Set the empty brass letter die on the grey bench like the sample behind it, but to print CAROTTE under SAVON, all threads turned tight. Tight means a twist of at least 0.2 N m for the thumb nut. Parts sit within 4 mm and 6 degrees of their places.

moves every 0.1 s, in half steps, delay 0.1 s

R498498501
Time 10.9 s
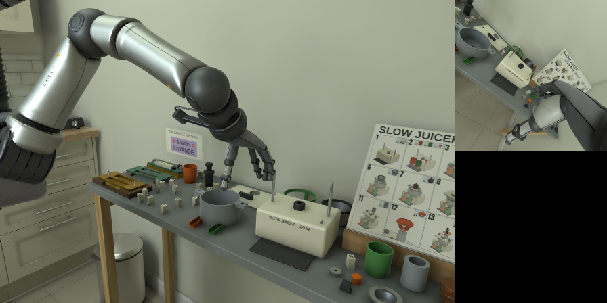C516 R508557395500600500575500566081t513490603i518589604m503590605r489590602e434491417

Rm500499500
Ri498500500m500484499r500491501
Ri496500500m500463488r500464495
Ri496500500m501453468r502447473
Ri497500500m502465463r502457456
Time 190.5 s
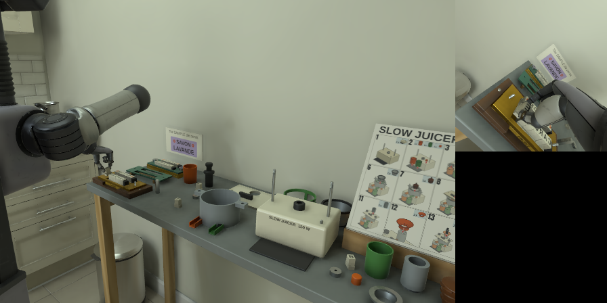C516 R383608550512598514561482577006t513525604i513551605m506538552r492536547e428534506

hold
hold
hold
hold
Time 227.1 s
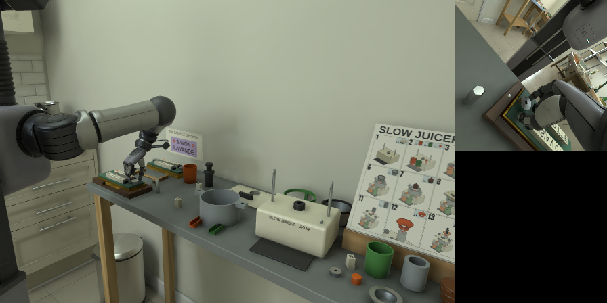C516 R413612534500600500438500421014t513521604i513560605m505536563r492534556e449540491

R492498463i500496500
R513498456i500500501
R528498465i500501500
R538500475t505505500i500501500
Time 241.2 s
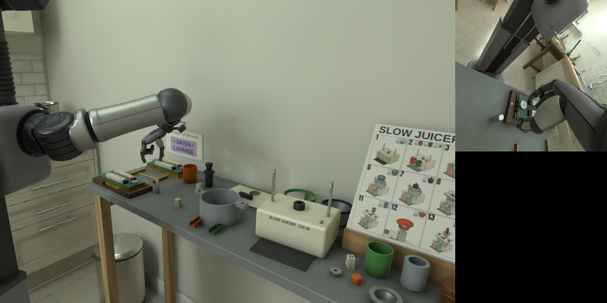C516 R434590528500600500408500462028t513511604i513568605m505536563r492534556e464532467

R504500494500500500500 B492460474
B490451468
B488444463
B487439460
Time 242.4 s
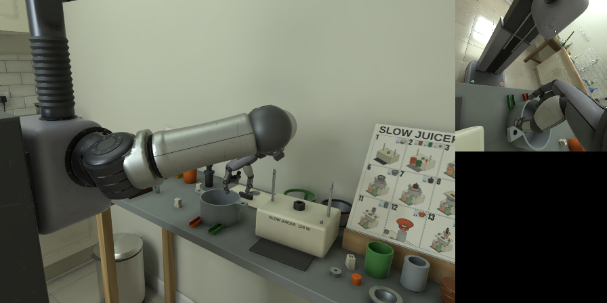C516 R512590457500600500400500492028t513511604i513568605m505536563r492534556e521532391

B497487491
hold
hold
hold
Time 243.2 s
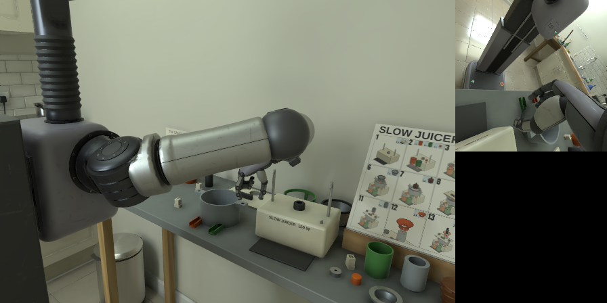C516 R517590451500600500400500494028t513511604i513568605m505536563r492534556e523532386

hold
R513496489500512500500
R532494475500526500500
R559490455500548500500
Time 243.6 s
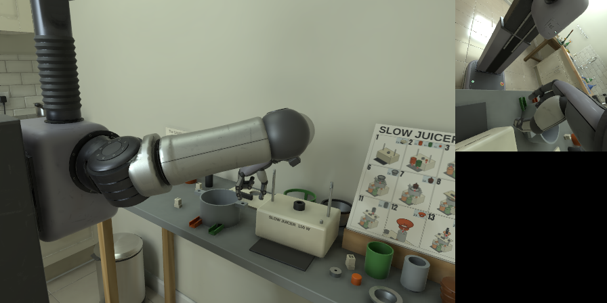C516 R518590451500600500400500498028t513511604i513568605m505536563r492534556e523532383

R578486442500564500500
R593486431500576500500
R600490426500582500500
R603494423500584500500
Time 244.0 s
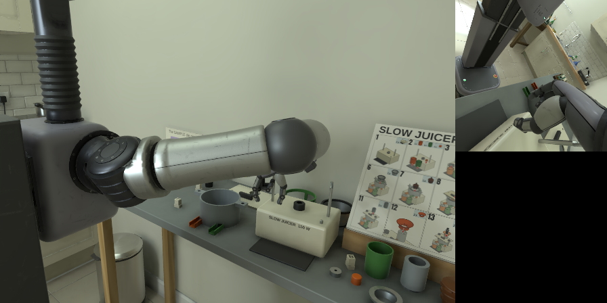C516 R532588440500600500407500536028t513511604i513568605m505536563r492534556e522535368

R603500423500586500500
R603514423499586498500
R603532423499586498500
R600556426499582498500
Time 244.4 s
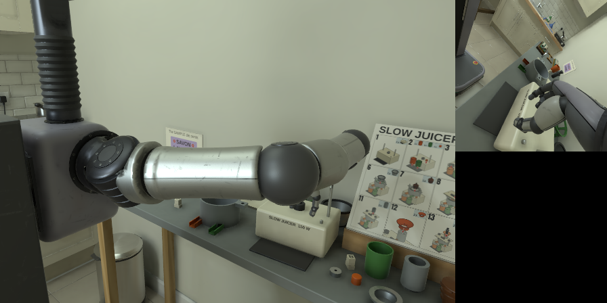C516 R551589427500600500438500578028t513511604i513568605m505536563r492534556e519542354

R593576433500576500500
R576588445500564500500
R554590461499552498500
R521574482499532498500
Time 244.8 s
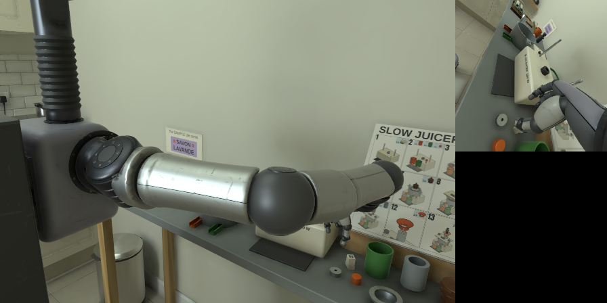C516 R567603415499600500478499598028t513511604i513568605m505536563r492534556e517547349

R498554501499516498500
R488528508
R492512507
hold
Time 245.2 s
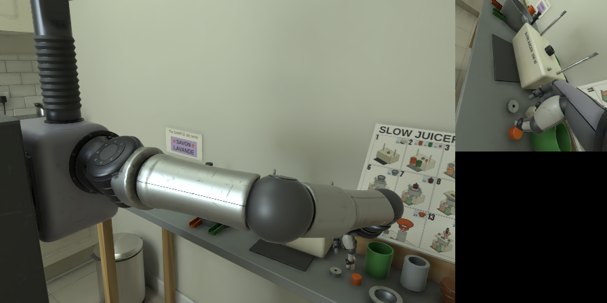C516 R568612415500600500489500599028t513511604i513568605m505536563r492534556e516548349

hold
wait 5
R497498503
hold
hold
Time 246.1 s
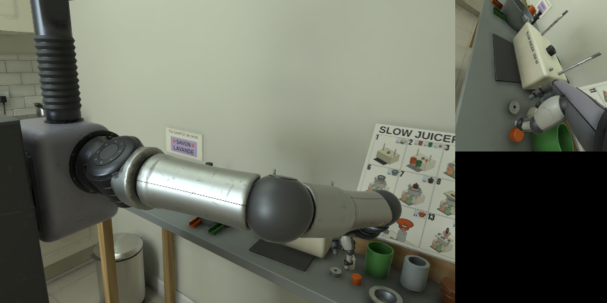C516 R568612415500600500489500599028t513511604i513568605m505536563r492534556e517548349

hold
R494510502t500503500i500497500
R491522503t500506500i500496500m500500499r500500499
R489532504t500503500i500497500r500500499
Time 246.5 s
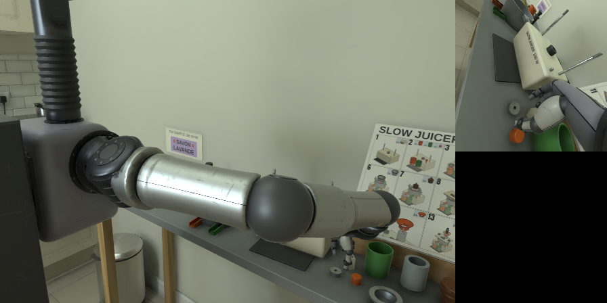C516 R567614415500600500489500599025t513514604i513565605m505536563r492534556e517548349

R489532504t500504500i500497500
R492530503t500499500i500499500r500500501
R496526501t500499500i500501500m500500501r500500501
Ri500501500
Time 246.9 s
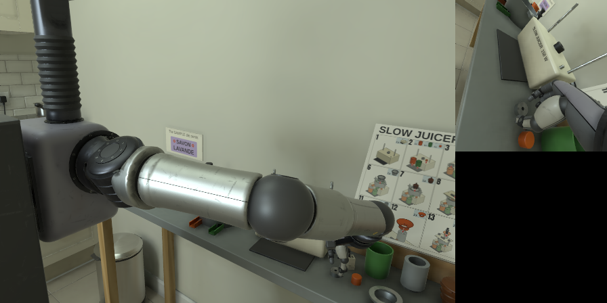C516 R566620416500600500489500599022t513515604i513563605m505536562r492534556e517548351

R498506501
hold
Rt500504500i500496500
Rt500505500i500495500
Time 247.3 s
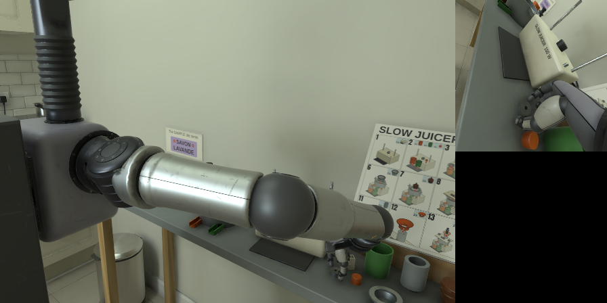C516 R566621416500600500489500599022t513515604i513563605m505536563r492534556e518548351

Ri500495500
Rt500504500i500495500
Rt500504500i500495500
Ri500495500
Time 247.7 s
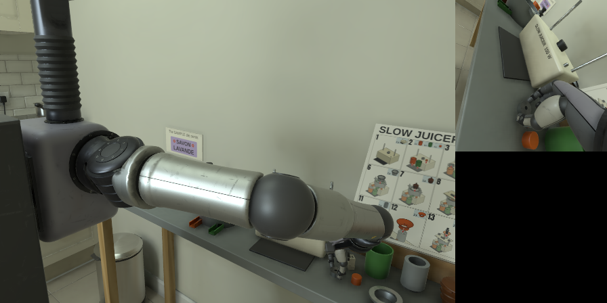C516 R566621415500600500489500599014t513520604i513557605m505536563r492534556e517548351

Rt500499500i500499500
Rt500504499i500496499m500500499r500500499
Rt500509498i501492498m500500497r500500497
Rt501512497i502489497
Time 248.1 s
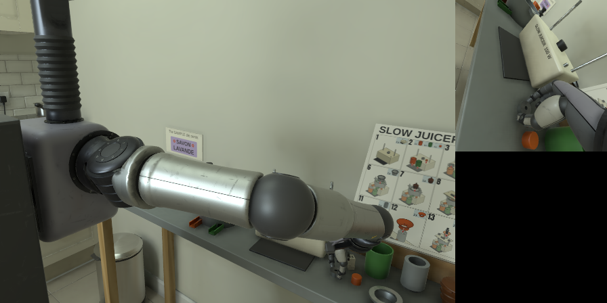C516 R566621416500600500489500599012t513521604i513556605m505536562r492534555e517548351

Rm500500497
Rt501511498i501489497m500500497r500500498
Rr500500498
Rm500500497r500500498
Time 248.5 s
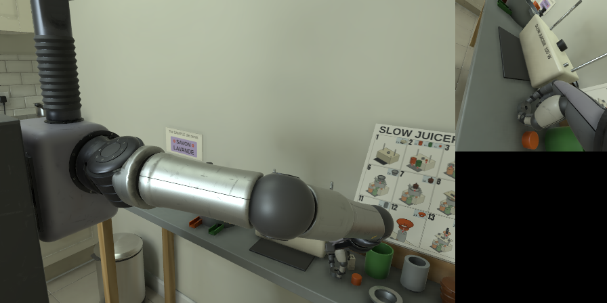C516 R566621415500600500489500599011t512522604i513555605m505537558r492534552e517548351

Rr500500498
hold
Rm500500498r500500498
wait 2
R498476501m500501498r500501499
R498450501
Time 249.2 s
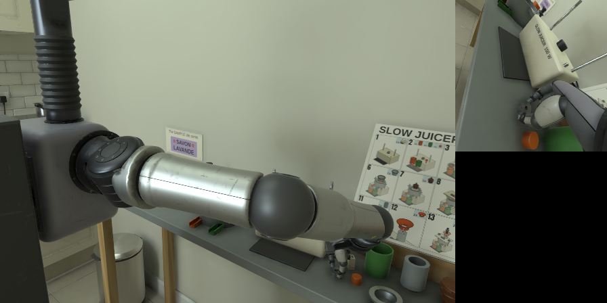C516 R566621415500600500489500599011t512522604i513555605m506537554r492534549e517548351

R498414501
R496386501
R498364501r500501499
R496352501
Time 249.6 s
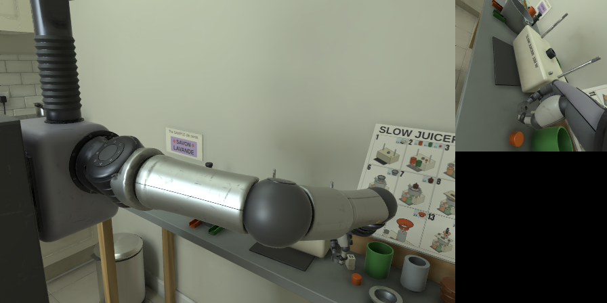C516 R566605416500600500488500599012t512522604i513555605m506538553r492535548e515549346

R495348504
R487354511500504500500
R461388541500516500500
R432428574500528500500
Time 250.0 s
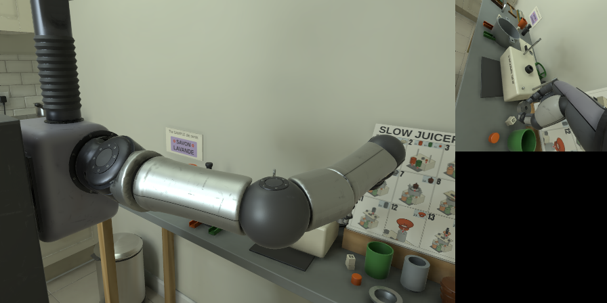C516 R565579417500600500490500600012t512522604i513555605m506538553r492536547e515547346

R411466600500536500500
R400486612500540500500
R397496615501542502500
R395500615501544502500
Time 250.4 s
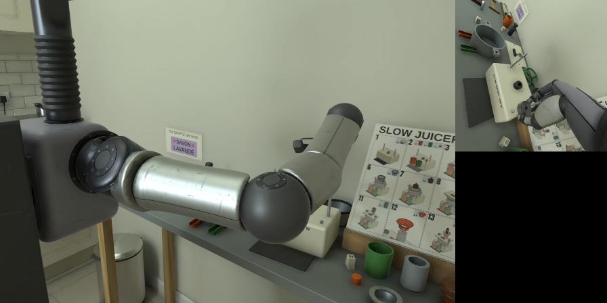C516 R550573433501600499512501599012t512522604i513555605m506538553r492536547e515545348

R397500613503544501500e522448554
R395500613503544501500e525438574
R395500613503544501500
R397502615503542501500
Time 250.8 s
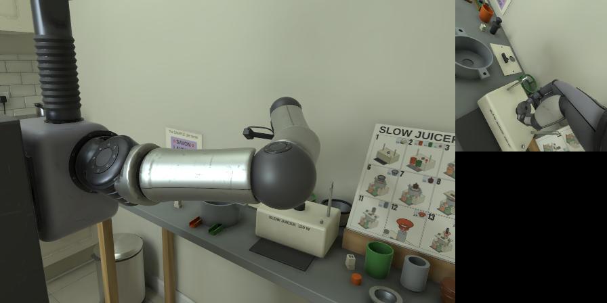C516 R532573453501600499538500593012t512522605i513555605m506538553r492536547e520533360

R400518612503542501500
R404538604503540501500
R419566586501534502500e494464633
R438580567500526500500e495492616
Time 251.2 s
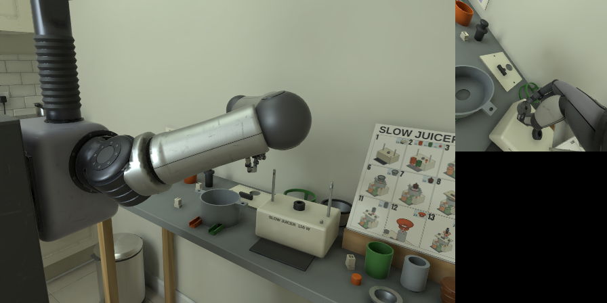C516 R514577472500600500559500581012t512522605i513555605m506538553r492536547e519521384

R458574546502518499500
R472556529502512499500
R484530514
hold
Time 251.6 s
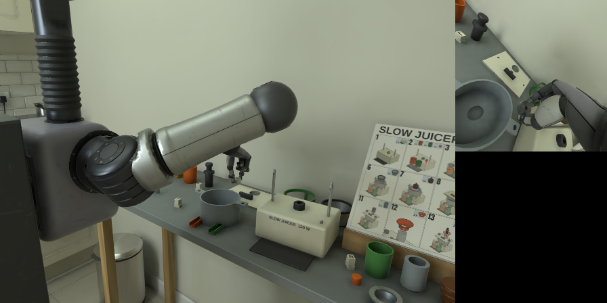C516 R507590480500600500568500574012t512522605i513555605m506538553r492536547e519522397

R496502501
hold
hold
hold
B501504506
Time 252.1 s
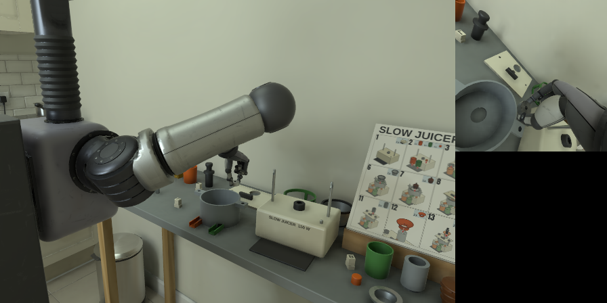C516 R507591481500600500568500573012t512522605i513555605m506538553r492536547e519522397

B504511517
B506519531
B508526543
B510533553
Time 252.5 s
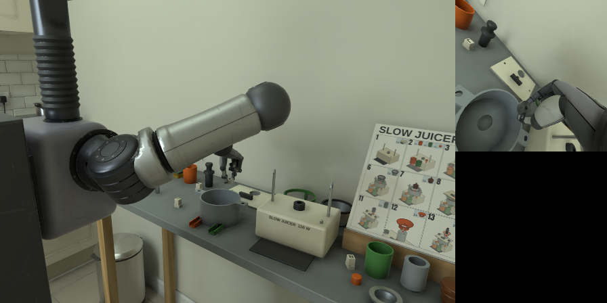C516 R498591491500600500563500578012t512522605i513555605m506538553r492536547e514522412

Rt502512497 B512538561
B512543569
B512546575
B513548578
